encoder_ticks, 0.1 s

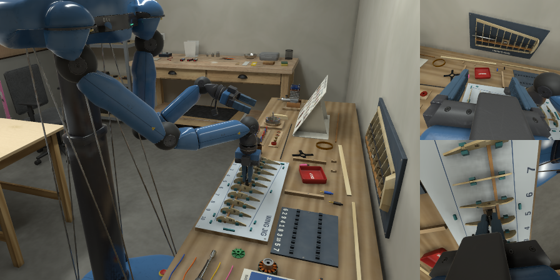R joints -41 36 57 1 -93 131, 502 160 64, 0 1 -100, -100 -1 0, 11. L joints 33 -15 144 34 -66 -28, 467 330 310, 94 0 -34, 0 -100 0, 94. Torso joints 732. Base. Camera 768 -1021 752, -31 86 -40, 94 33 -2
1576,2461,2699,2055,987,3539,11,2422,1875,3687,2435,1294,1734,94,732,0,0,2048

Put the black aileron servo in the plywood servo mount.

1576,2464,2676,2055,1005,3539,0,2423,1875,3687,2435,1294,1734,94,732,0,0,2048
